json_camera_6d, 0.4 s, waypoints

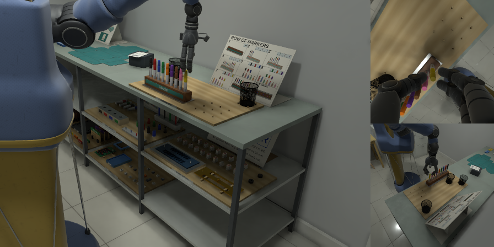R 13 -266 1672, -8 90 42, -20 39 -90, 21, tips 0 -22 177, 15 22 178, -15 21 178. Base. Camera 1462, 4 -90 -43
{"arm": {"position": [0.013, -0.266, 1.672], "rotation": [0.976, 0.159, -0.150, -0.202, 0.395, -0.896], "gripper": 0.021, "thumb": [0.000, -0.022, 0.177], "index": [0.015, 0.022, 0.178], "middle": [-0.015, 0.021, 0.178]}, "base": [0.000, 0.000, 0.000]}

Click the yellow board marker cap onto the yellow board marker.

{"arm": {"position": [0.012, -0.277, 1.662], "rotation": [0.978, 0.127, -0.165, -0.203, 0.408, -0.890], "gripper": 0.021, "thumb": [0.000, -0.023, 0.177], "index": [0.015, 0.021, 0.178], "middle": [-0.015, 0.022, 0.179]}, "base": [0.000, 0.000, 0.000]}
